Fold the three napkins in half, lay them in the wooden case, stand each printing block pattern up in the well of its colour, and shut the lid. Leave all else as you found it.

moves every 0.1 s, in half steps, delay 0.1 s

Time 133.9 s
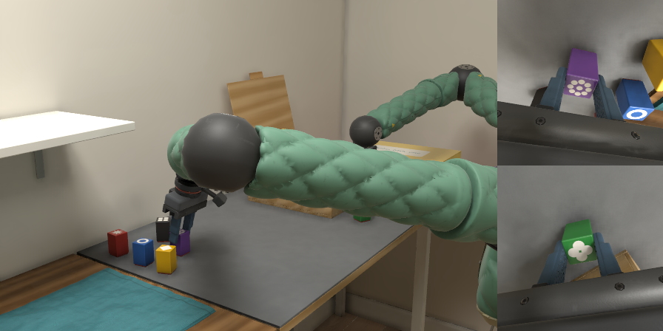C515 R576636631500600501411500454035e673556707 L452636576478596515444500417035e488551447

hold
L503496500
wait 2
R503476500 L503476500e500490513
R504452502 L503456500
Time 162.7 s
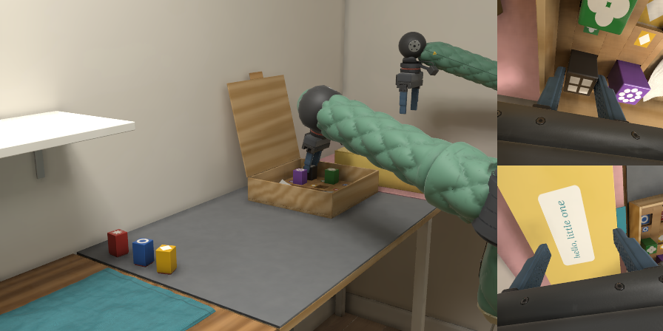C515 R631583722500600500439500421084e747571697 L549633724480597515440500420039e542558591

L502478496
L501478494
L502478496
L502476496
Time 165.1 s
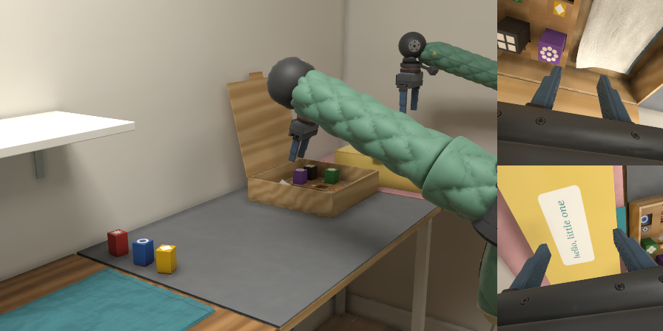C515 R631583722500600500439500421084e747571697 L534616697477596516445500417048e522539567

L465496431501496502500
L463496425501496502500e468488452
L462496421500496500500
L460496418500496500500
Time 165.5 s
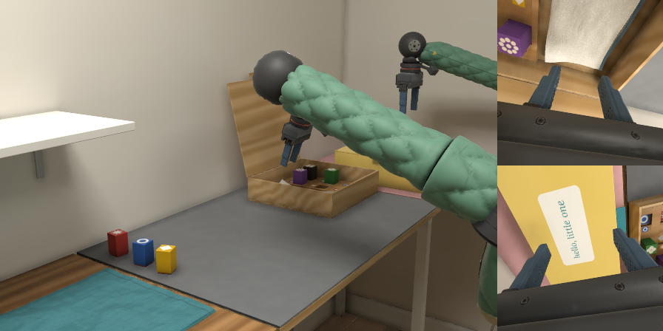C515 R631583722500600500439500421084e747571697 L526617683475595516447500415051e514535555

L456496413501494502500
L454498407501494502500
L455496406500494503500e468492432
L453496402500494503503e470490428
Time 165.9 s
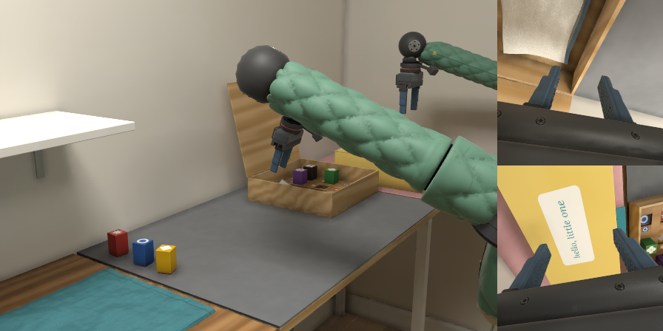C515 R631583722500600500439500421084e747571697 L517617665473595516450501413051e505531538

L453496402501494502500e470494425
L452498401501494502500e469500420
L451498399500494503500e472502418
L451498399500494503500e475502418
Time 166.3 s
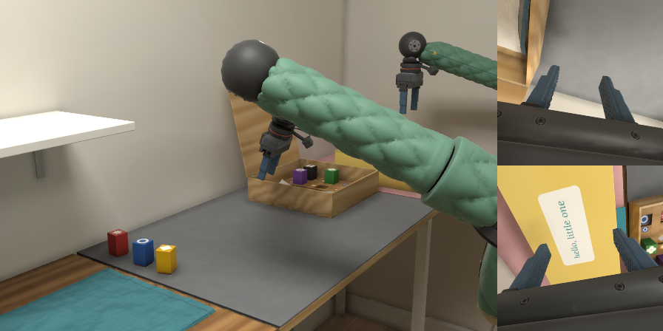C515 R631583722500600500439500421084e747571697 L507616645471594516454500411054e499528519

L448498396501494502500e477504414
L451496399501494502500e481506416
L452496401500494503500e484510417
L451498399500494503500e486512415
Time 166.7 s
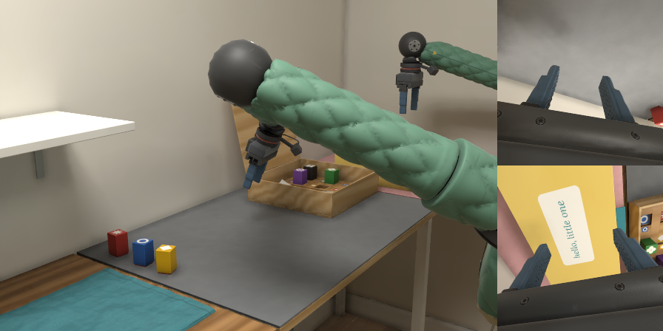C515 R631583722500600500439500421084e747571697 L496616624469594515458500409054e494527498

L453496405501494502500e489512420
L455498408500494500500e492514420
L455498411498494501500e493518422
L456498416500496503500e496518425
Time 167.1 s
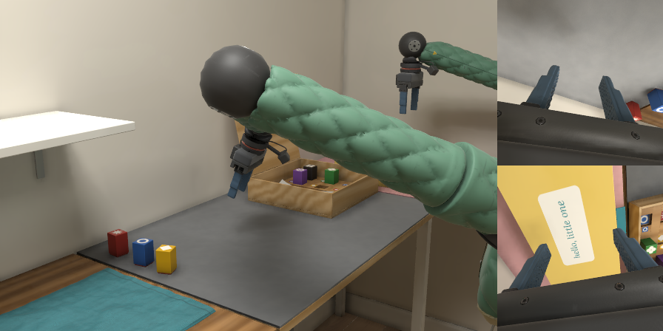C515 R631583722500600500439500421084e747571697 L486616604467593514461500408054e492529477

L459498420501496502500e498518431
L462498424501494502500e500518434
L462496431e502518443
L463498435498496501500e501518449
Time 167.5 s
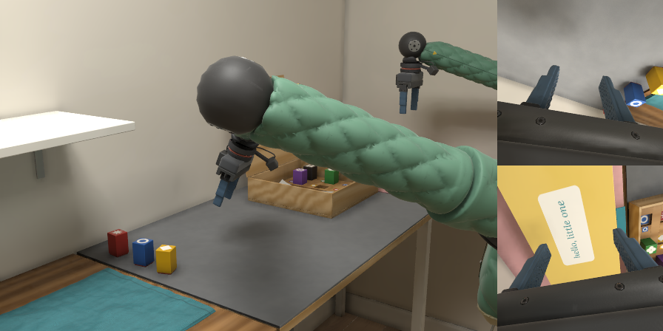C515 R631583722500600500439500421084e747571697 L477616588465593514465500406054e492532460

L467498444500496500500
L471498449500496500500e496536458
L472500453e491548462
L473500458500498500500e493542468
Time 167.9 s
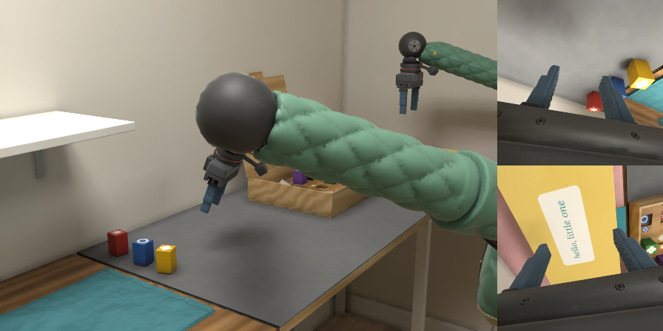C515 R631583722500600500439500421084e747571697 L471616577465593513467500406054e493537447

L473502458500496500500e499524473
L474502459
L475502461
L475504461500498500500
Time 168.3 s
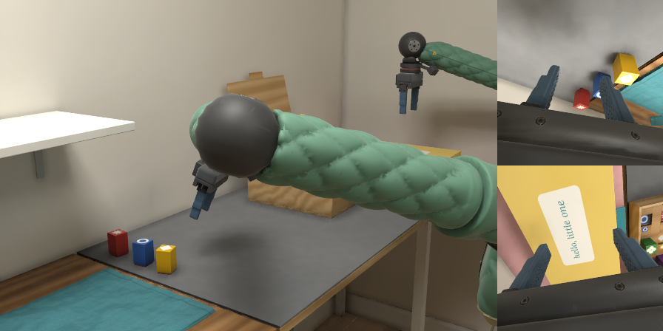C515 R631583722500600500439500421084e747571697 L465617569465593512468500405054e493543439

L476506463500496500500
L476508463
L478508464500498500500
L479508466500498500500
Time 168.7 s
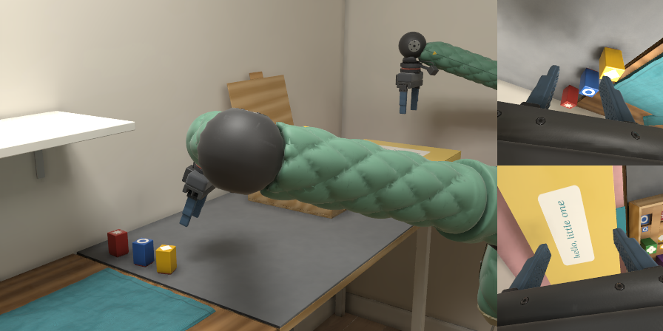C515 R631583722500600500439500421084e747571697 L460619562465593511470500405054e494547432

L479508466
L481508469500498500500e497534482
L482508471e496534485
L482508473500498500500
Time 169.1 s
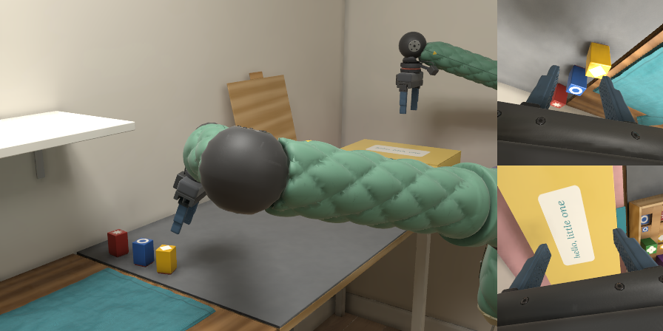C515 R631583722500600500439500421084e747571697 L455621555465593511471500404054e495552426

L485506477501498502500
L487506480
L489506483500498500500
L491504484
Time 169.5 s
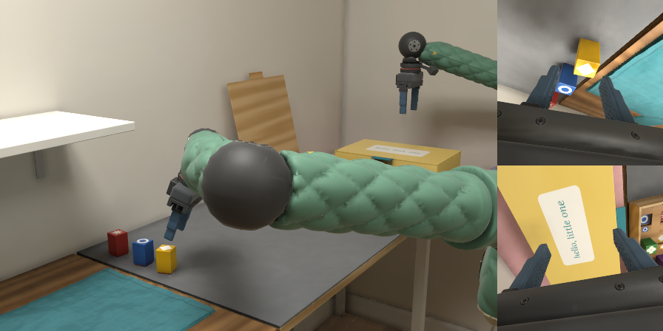C515 R631583722500600500439500421084e747571697 L452623551464593511472500404054e496556422

L493504488
L496502491
L498500494
hold
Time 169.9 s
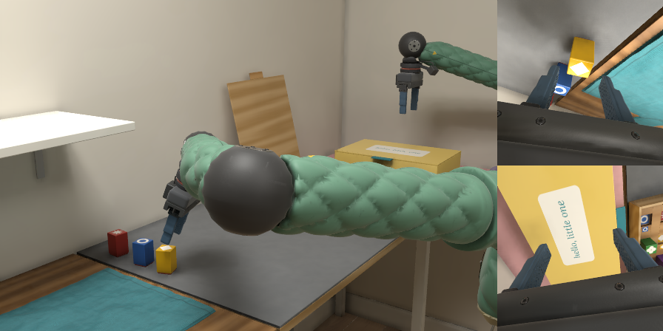C515 R631583722500600500439500421084e747571697 L451624549464593510473500404054e497557420

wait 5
L500498500
hold
hold
hold
L496512498
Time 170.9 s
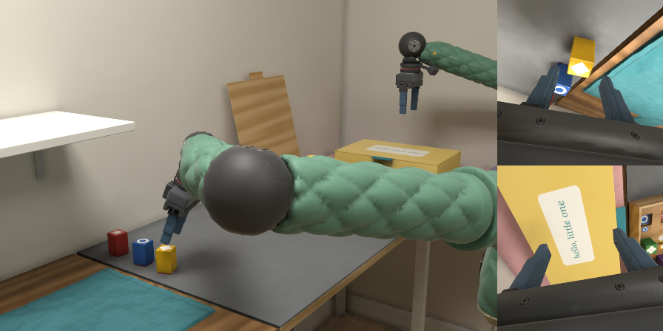C515 R631583722500600500439500421084e747571697 L451624549464593510473500404054e496557420

L490526500
L488532501
L490532503
L491526502
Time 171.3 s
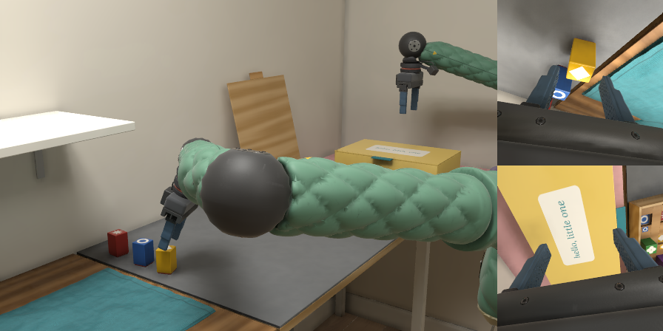C515 R631583722500600500439500421084e747571697 L449630550464593510473500404054e495559422

L494522499
L496516498e494498515
L498512497
L499508498
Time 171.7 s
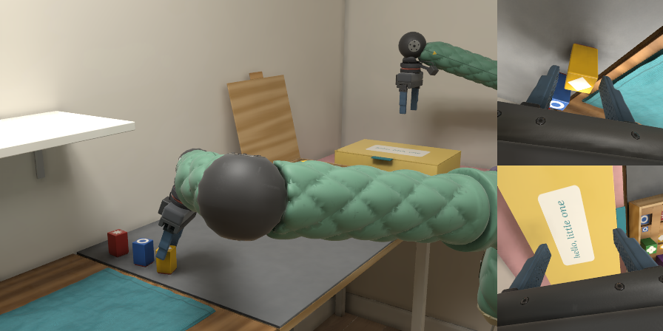C515 R631583722500600500439500421084e747571697 L447634550464593510473500404054e495560423

L499506498
hold
hold
hold
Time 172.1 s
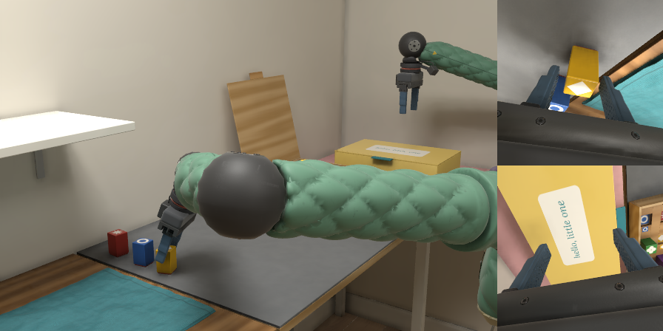C515 R631583722500600500439500421084e747571697 L447636550464593510473500404054e494560423

L502498499500500500473
hold
L500498497
hold
hold
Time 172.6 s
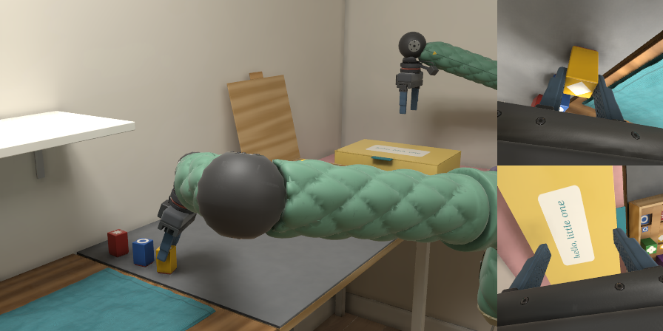C515 R631583722500600500439500421084e747571697 L447636550464593510473500404035e494560423

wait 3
L503486498
L505474496
L506464495
L508460497
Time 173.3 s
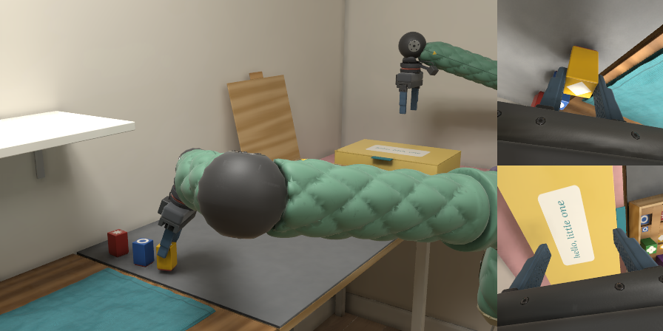C515 R631583722500600500439500421084e747571697 L448632550464593510473500404035e495559422

L516458508500502500500
L526458521500504500500
L540458540500508500500e491470537
L553460555500510500500e488462550
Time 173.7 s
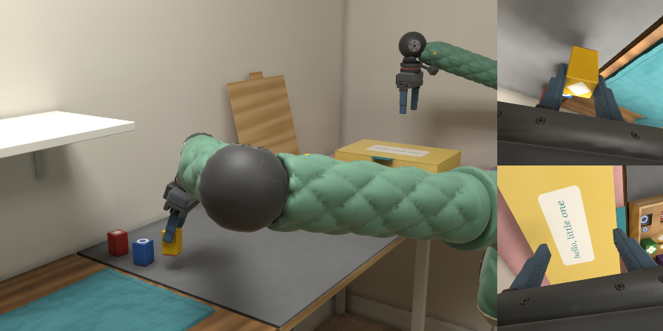C515 R631583722500600500439500421084e747571697 L452624553464593511471500404035e495557423

L560464565500512500500
L561470569500510500500
L558478569500510500500
L554482570500508500500e483472573
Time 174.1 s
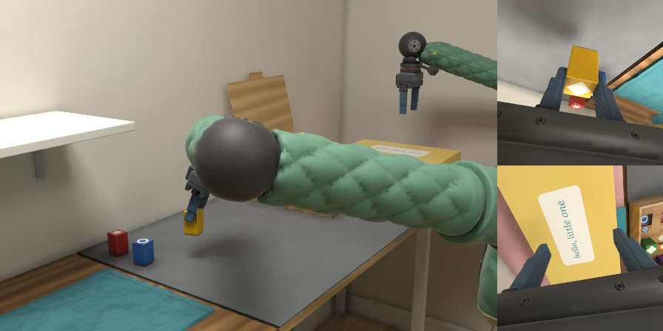C515 R631583723500600500439500421084e747571697 L465618569465593513463499407035e492549436

L551486569502508499500e486470577
L553486573502508499500e486472581
L554486574501506502500e487474585
L556488580501506502500e488478593
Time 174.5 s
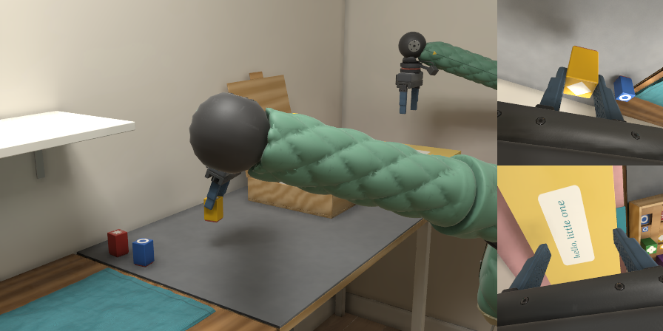C515 R631583722500600500439500421084e747571697 L476615585466593515458500409035e490542452

L555488581500506500500e490480596
L556490583502506499500e493480599
L556490583502506499500e495482599
L558490586500506500500e499484604
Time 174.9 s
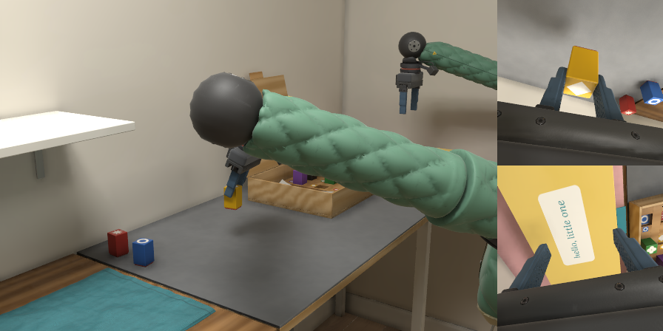C515 R631583723500600500439500421084e747571697 L488613603467593517455500411035e489537470

L560490588500506500500e503488609
L559490586500506500500e506490604
L560490588503506500500e510490606
L560494585503506500500e512494604
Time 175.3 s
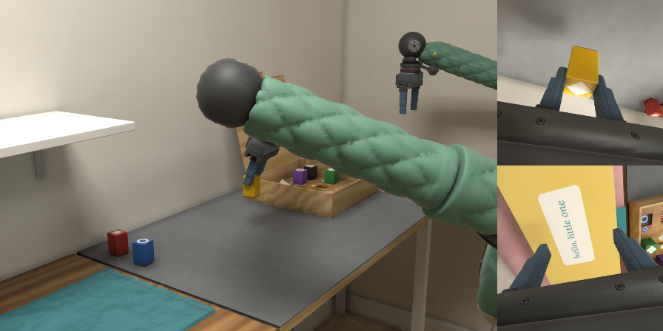C515 R631583723500600500439500421084e747571697 L498612619467593518451499413035e490534486

L560494585502506499500e516496606
L559494583500506500500
L558496582500506500500
L558494582
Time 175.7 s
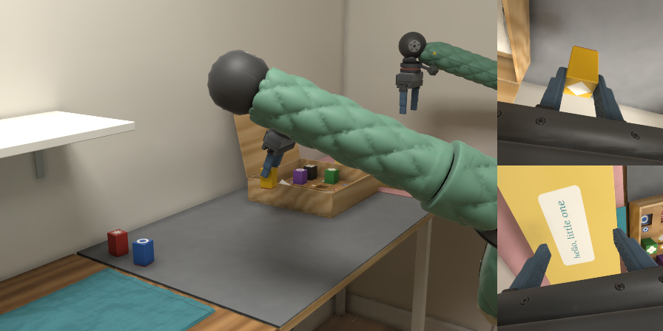C515 R631583723500600500439500421084e747571697 L511612637468593519448500415035e493532505

L559496581503504500500e528504599
L561498579501506502500e533504598
L564498584500506500500e537510605
L567500587500506500500e540516605
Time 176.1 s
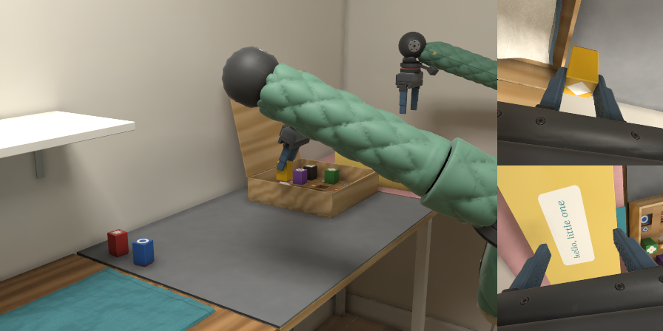C515 R631583722500600500439500421084e747571697 L523612655469593520445499417035e499531524

L565500589e543518603
L566502586503504500500e548520602
L563504583502504499500e549524596
L560504578502506499500
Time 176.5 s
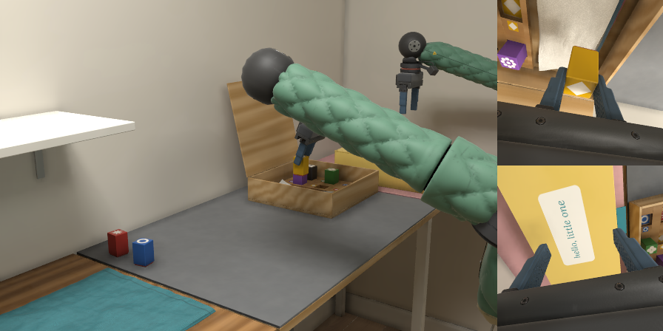C515 R631583723500600500439500421084e747571697 L537613674469593521442500418035e508533544

L556504573
L550506565
L541508554501502502500
L536508543
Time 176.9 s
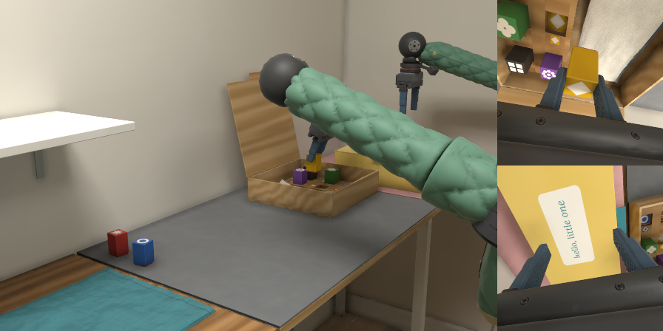C515 R631583723500600500439500421084e747571697 L548615690471593522441500420035e518537560

L530514535
L523520527
L520528520
L513530513
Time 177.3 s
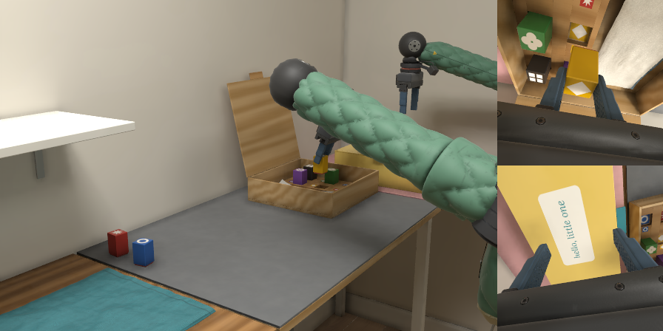C515 R631583722500600500439500421084e747571697 L555620698470593522440500420035e524541570

L506528505
L503524500
L502524496e505522516
L500522497e507520515
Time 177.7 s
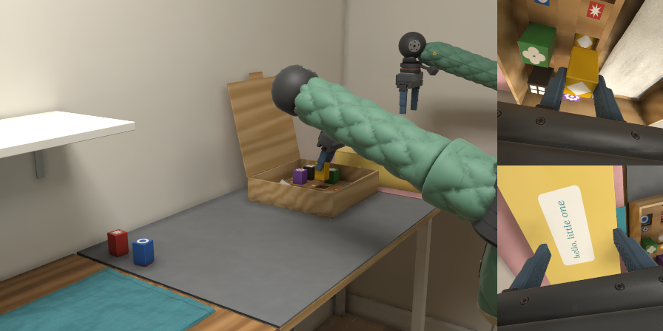C515 R631583722500600500439500421084e747571697 L556626699470593522440500420035e525544572

L500516497
L500512497
hold
hold
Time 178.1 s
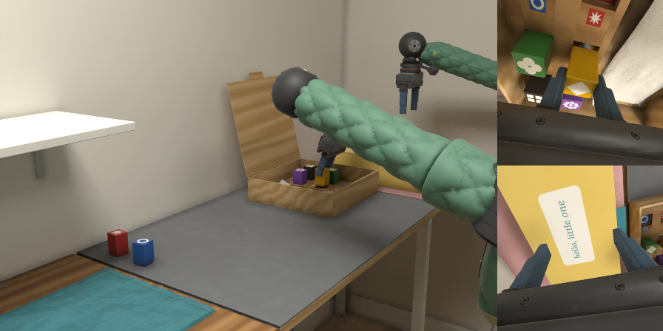C515 R631583723500600500439500421084e747571697 L556630699470593522440500420035e525545573

hold
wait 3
L499496496
hold
hold
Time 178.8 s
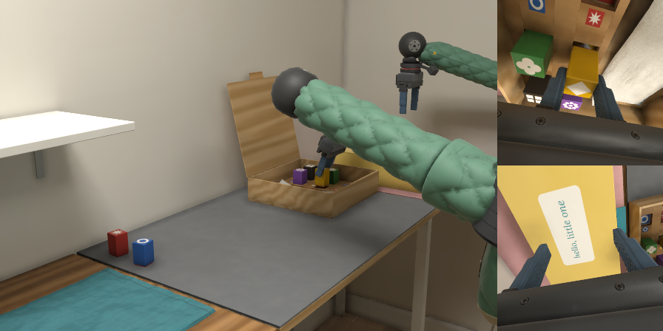C515 R631583722500600500439500421084e747571697 L556630699470593522440500420035e525545573

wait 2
L502498499
L502500499
L502502496
L500502497
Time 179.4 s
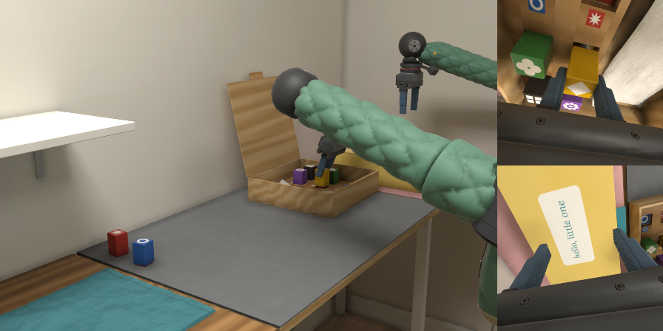C515 R631583722500600500439500421084e747571697 L556630699470593522440500420035e525546573

L500502497
L500504497
L500504497
L500506497
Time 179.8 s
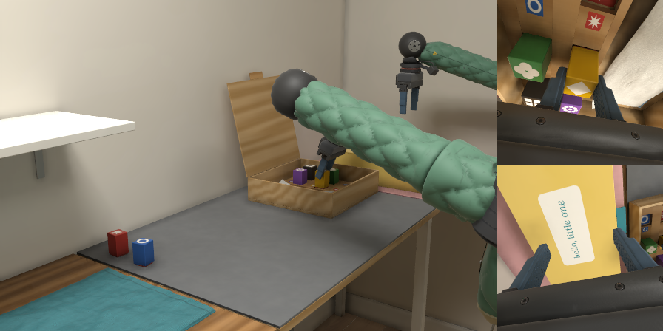C515 R631583722500600500439500421084e747571697 L556632699470593522440500420035e525546573

L500506497
L500506497
L500504497
hold
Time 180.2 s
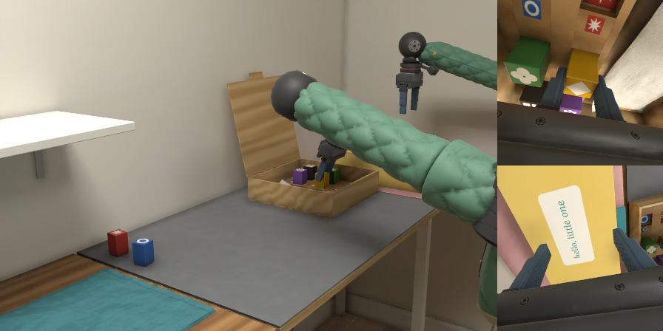C515 R631583722500600500439500421084e747571697 L556634699470593522440500420035e525547573

hold
hold
L500496497500500500510
L500496497500500500506
hold
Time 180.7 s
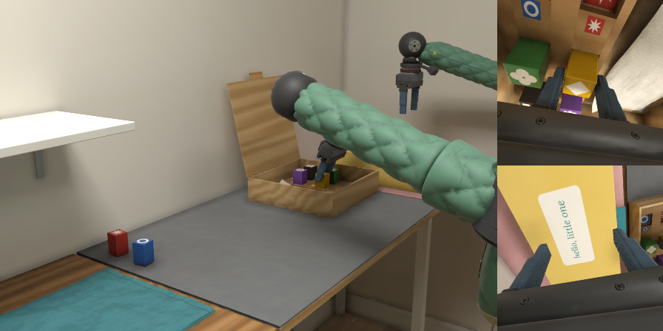C515 R631583722500600500439500421084e747571697 L556634699470593522440500420045e524548573

hold
hold
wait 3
L502482496
L504466495
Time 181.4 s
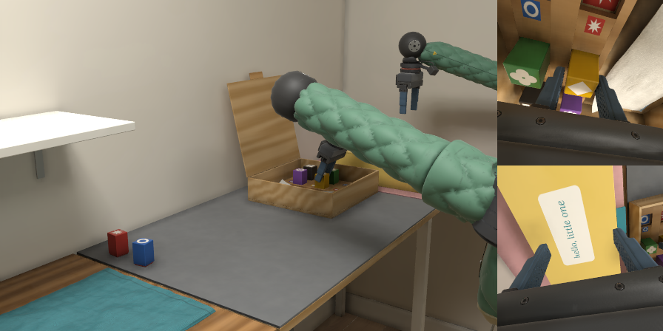C515 R631583722500600500439500421084e747571697 L556634699470593522440500420041e524548573

L505454494
L506452491
L496454478
L485460464500498500505
